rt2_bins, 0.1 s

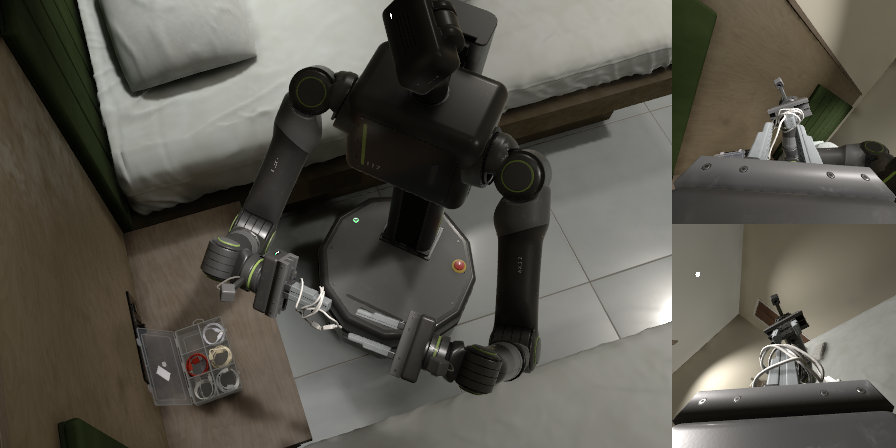R 533 9 725, 0 99 10, 68 7 -73, 0. L 544 84 733, 9 -100 -2, -91 -9 40, 33. Camera 894 205 1843, -41 -20 -89, -45 89 1

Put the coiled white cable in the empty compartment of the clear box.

0 128 128 128 128 128 128 254 130 128 126 133 102 123 180
